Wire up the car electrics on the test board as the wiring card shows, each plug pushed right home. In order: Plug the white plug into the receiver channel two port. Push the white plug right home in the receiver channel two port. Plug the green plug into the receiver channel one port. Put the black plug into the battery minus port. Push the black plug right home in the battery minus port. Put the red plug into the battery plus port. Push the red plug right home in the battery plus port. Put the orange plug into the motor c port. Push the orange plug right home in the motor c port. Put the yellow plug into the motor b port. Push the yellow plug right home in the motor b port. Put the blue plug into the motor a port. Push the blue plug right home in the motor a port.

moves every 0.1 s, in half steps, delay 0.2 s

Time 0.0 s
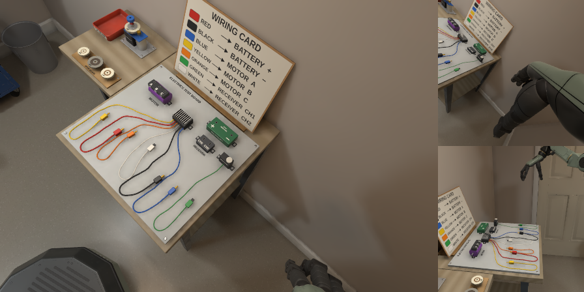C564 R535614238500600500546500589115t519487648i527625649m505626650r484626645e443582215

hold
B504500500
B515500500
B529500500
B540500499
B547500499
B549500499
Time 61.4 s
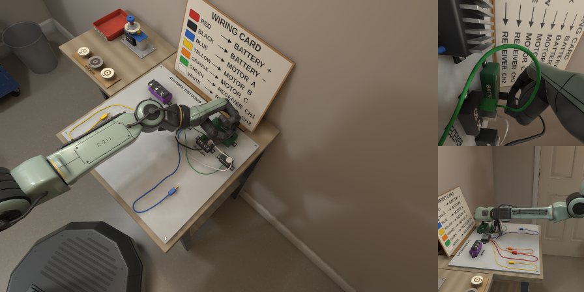C564 R529667345578551463553479582000t523548628i525561630m508554576r486552567e409623282

hold
hold
R501516497t503519488i504482487m500500501r500500501
R500502500t501507495i501495495m500498504r500498505
R500498500t500493500i499511500m500500507r500500508
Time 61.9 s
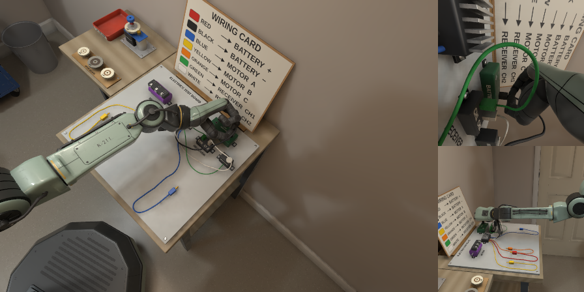C564 R529667344577551463553479582000t523548628i525561630m508554576r486552567e409623282

Rt500487502i498517501m500499507r500498510
R497496499t500485503i498517502r500498508
R496494501t500488502i499509501m499500506r500498504
R486490507t500496499i500502500m499500506
R467482516t500501499i500499500m500500504
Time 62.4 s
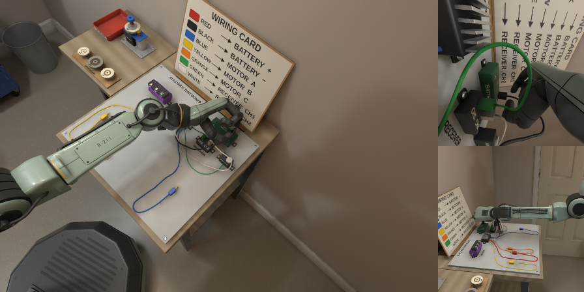C564 R528666344577551462554481582012t523534630i523579630m508553584r486549579e409623281

R441470524t500503499
R422460528506504501500i500499500
R417458524519516504500t500501500
R421462516535528508500
R424468509543534509500
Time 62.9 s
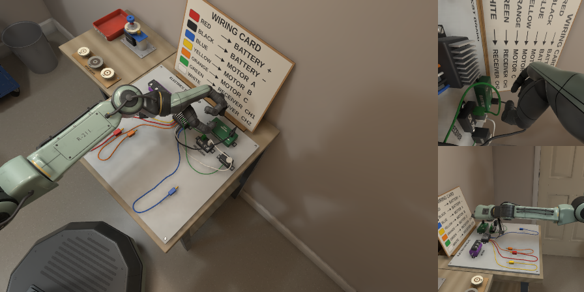C564 R514658350576553462556478580012t522534628i523579630m508553589r486548580e402626279

R422472503544536511500
R419474495544536511500
R418480491543536509500
R418486487543536509500
R418490484543536509500
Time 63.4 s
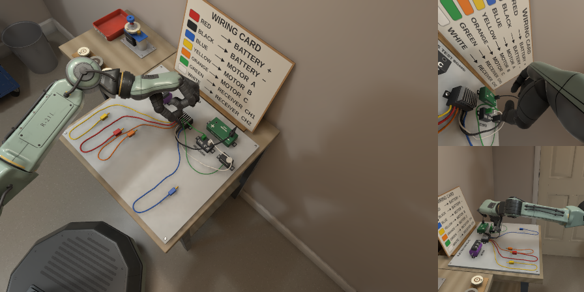C564 R491651351558574468579458545012t522534629i523578630m508553589r486548580e393628278

R419496481542538512500
R418500479542538512500
R416504478542536512500
R416510478544536511500
R418516479543536509500
